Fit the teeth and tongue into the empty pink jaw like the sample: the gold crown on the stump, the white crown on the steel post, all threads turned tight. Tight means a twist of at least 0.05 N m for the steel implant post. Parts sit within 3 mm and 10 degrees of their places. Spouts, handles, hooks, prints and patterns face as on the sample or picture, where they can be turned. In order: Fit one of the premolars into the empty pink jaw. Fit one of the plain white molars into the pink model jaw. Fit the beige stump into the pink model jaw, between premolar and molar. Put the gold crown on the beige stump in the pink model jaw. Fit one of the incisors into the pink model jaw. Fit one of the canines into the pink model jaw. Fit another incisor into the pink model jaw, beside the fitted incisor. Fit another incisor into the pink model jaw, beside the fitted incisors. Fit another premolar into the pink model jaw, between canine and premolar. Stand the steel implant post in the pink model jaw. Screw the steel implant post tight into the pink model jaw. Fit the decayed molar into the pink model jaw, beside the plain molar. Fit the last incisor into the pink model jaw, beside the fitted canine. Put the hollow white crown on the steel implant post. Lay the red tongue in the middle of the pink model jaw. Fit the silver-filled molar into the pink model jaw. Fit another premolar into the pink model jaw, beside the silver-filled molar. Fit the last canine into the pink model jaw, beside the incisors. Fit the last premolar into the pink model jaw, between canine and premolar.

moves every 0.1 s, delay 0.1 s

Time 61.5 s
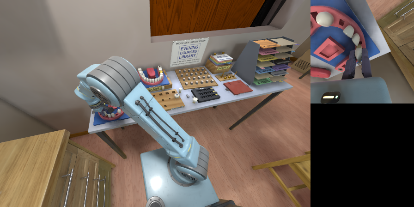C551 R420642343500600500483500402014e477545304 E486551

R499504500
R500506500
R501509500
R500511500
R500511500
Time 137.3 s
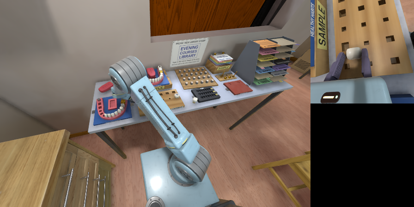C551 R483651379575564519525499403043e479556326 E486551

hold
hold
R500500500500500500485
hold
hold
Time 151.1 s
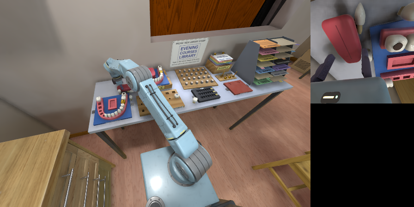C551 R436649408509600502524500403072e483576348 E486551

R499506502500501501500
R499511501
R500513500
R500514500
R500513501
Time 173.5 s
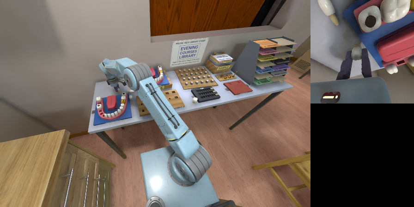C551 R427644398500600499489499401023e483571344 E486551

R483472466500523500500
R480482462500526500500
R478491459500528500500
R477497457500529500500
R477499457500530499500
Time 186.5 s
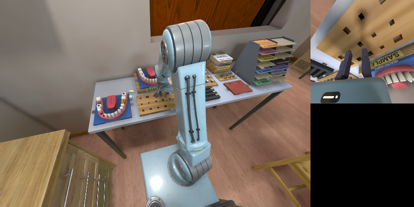C551 R512638379500600500402500521025e519531319 E486551

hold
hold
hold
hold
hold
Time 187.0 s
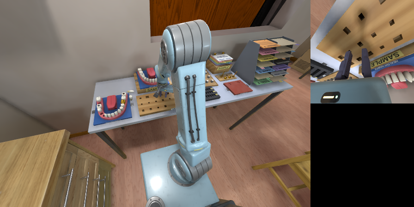C551 R512638379500600500402500521025e519531319 E486551

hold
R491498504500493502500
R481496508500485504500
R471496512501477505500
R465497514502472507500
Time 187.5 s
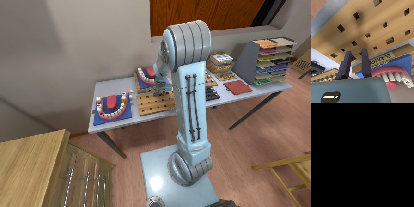C551 R507637382496600500400496506025e519532320 E486551

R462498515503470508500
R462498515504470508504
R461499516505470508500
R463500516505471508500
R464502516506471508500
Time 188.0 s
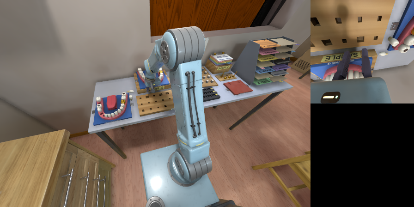C551 R486637390482598500414484452029e519536328 E486551

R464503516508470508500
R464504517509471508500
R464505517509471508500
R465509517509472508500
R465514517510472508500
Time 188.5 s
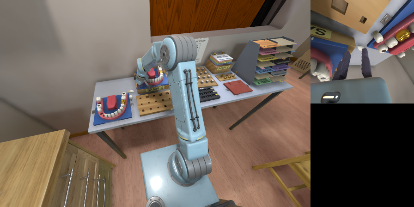C551 R467639399468595500455485412029e520544339 E486551

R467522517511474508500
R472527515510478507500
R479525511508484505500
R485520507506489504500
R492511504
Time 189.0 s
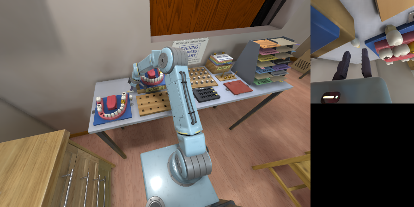C551 R452650406456590500495498400029e519558352 E486551

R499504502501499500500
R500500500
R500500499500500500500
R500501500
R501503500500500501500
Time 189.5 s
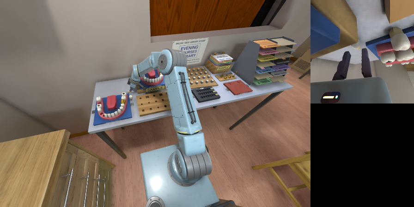C551 R451652407456590501497500400029e519561355 E486551

R500507500
R500512500
R499515500
R500512501
R501506502
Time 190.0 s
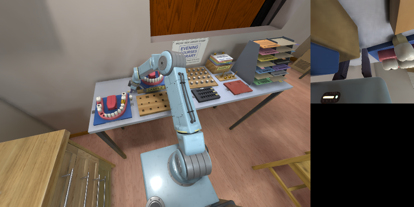C551 R451657407455589501497499400029e519563357 E486551

R500502501
R500501500
R500500500500500500487
hold
hold
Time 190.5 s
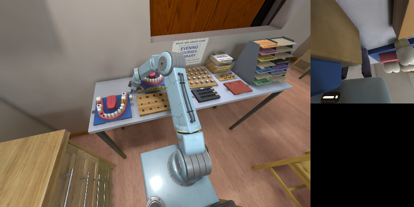C551 R451658408455589501497499400026e519564357 E486551

hold
hold
R500500500500500500493
R500500500500500500504
hold
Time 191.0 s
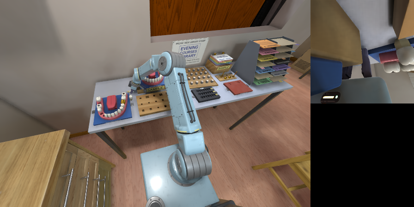C551 R451658408455589501497500400020e519564357 E486551

hold
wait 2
R499490497500500499500
R497479494501500496500
R493468486503499491500
R489463480504498487500
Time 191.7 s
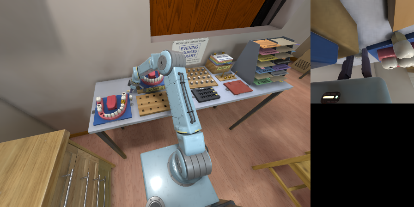C551 R450654406457590501497500400021e517561355 E486551

R486464474505497482500
R484470469505496479500
R481478464506496475500
R479485460506496472500
R478491459506495471500
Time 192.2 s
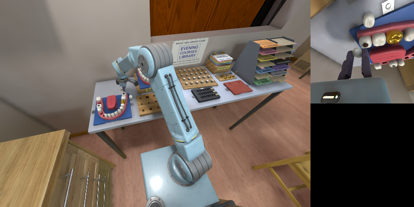C551 R443637392489599508505509400021e498548334 E486551

R477493458506495470500
R477495458505495470500
R476496456504495469500
R477498458503496469500
R478498458503496470500
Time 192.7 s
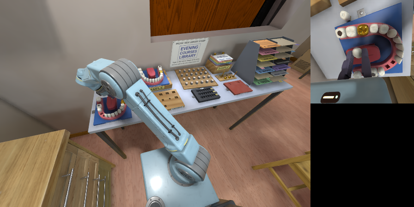C551 R431633369540590519520511403021e473555316 E486551

R479500460502497471500e453544464
R479501461502497472500e452552458
R480508466501498477500e460552461
R485515473501499482500e471548473
R492519485500499489500
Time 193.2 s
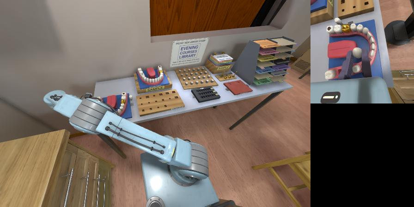C551 R419633348577558525530503405021e449579297 E486551

R497520494
R500512499500500499500
R500506500
hold
hold
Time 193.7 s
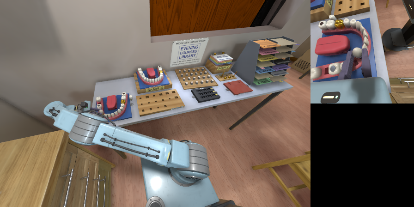C551 R417641344583550526530500405021e444589294 E486551

R500501500498499501500
R500503500496499503500
R501504500
R501505501
R500508500
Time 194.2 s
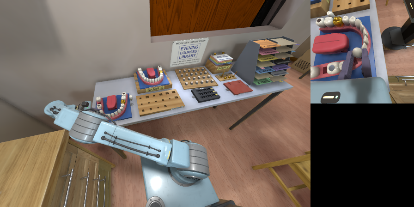C551 R417642344581553525531497405021e444587295 E486551

R500510500
R500511500
R500512500
R499512500
R499511500
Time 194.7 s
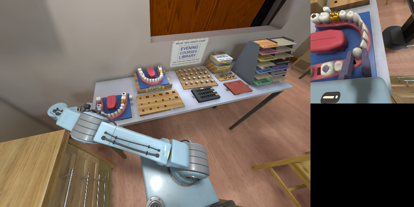C551 R417647344581553525531498405021e444590296 E486551

R500507500
R500505500499500500500
hold
hold
R500503500
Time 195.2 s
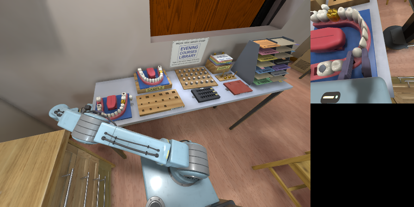C551 R417649344581553526531498405020e443592296 E486551

R501502500500500500510
R501501498500500500507
hold
R500498498
R500497499
R500490500
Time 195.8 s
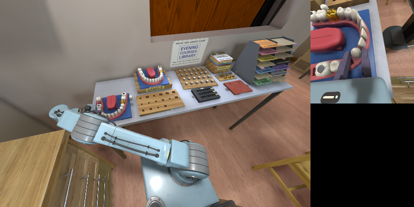C551 R417649344581552526531498405028e443591295 E486551

R501482501500500501500
R506476506501501505500
R512475512501503509503
R520482522502506516500
R525492530502508522500
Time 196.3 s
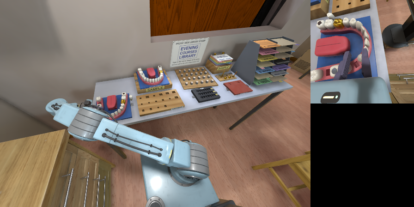C551 R420639346578558524529501404029e447581296 E486551

R529497534502510526500
R530500535502512527500
R531502535501513527500
R531503536499513527500
R529505535498513525500
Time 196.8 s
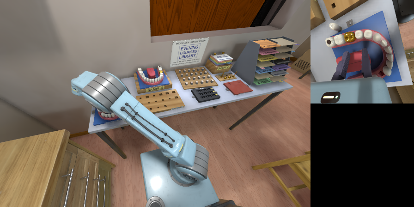C551 R435638364548587514506513401031e467557309 E486551

R528507535498513525500
R526510532497512522500
R523512528496511519500e528495525
R517514522497509515500
R511514514498506510500
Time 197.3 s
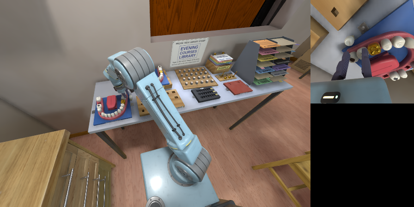C551 R450642381509600502478504402031e487548324 E486551

R505509506
R501503502
R500500500500500500500
hold
hold
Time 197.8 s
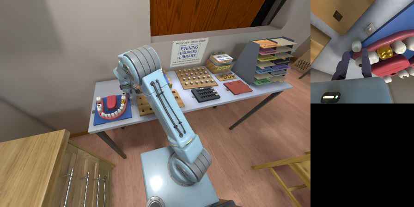C551 R453646385500600500473500404031e491549328 E486551

R500503500
R500507500
R500514500
R500517500
R501514501
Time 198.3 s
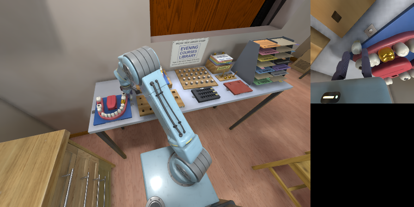C551 R453649385500600500473500404031e490550329 E486551

R501507502
hold
hold
R500501500500501500487
hold
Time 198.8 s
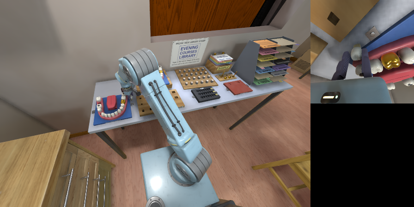C551 R453653386500600500473500404031e489552331 E486551

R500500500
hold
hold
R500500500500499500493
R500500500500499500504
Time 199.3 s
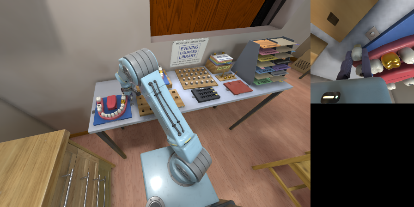C551 R453653386500600500472500404023e489552331 E486551

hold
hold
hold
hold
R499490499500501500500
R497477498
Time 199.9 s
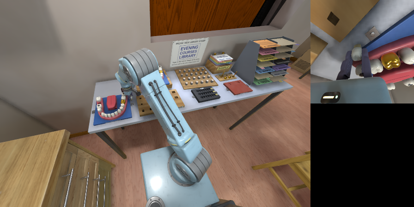C551 R453653386501600499472500404023e489552331 E486551

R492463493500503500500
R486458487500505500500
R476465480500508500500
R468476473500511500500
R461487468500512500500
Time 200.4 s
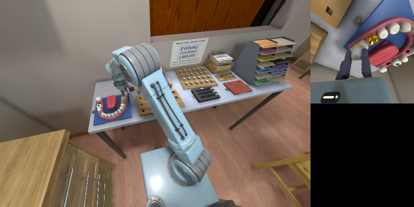C551 R445635379500600500463500407024e490545323 E486551

R459494466500513500500
R458500466500514500500
R457503465499514500500
R457505464499514500500e474511479
R459507466500514500500
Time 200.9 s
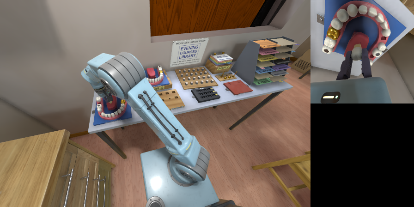C551 R423633360500600499441500420023e480546312 E486551

R465513471500512500500
R474517479500509501500
R485519488500505501500
R494517495
R499511499
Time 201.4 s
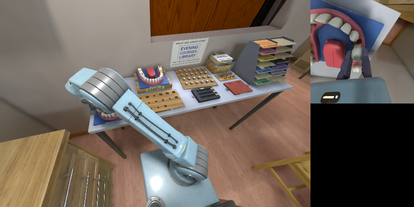C551 R408641348500600500428500430023e468553305 E486551

hold
hold
hold
R500501501500501499500
R500502501
R500503501
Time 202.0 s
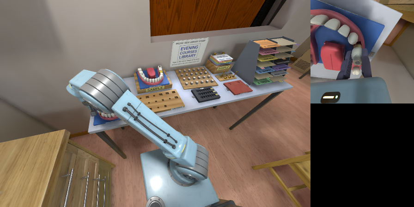C551 R408643348500600499428500431023e467554305 E486551

R501504501
R500507500
R500510500
R500511500
R500511500
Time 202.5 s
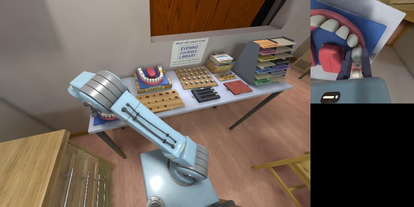C551 R408646349501600499428500431023e466556305 E486551

R500512500
R500512500
R500508501
hold
hold
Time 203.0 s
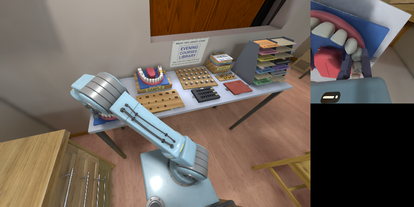C551 R408650349500600500427500431022e465558306 E486551

R500503501
R500502501500500500510
R499501500500500500507
R498500499
hold
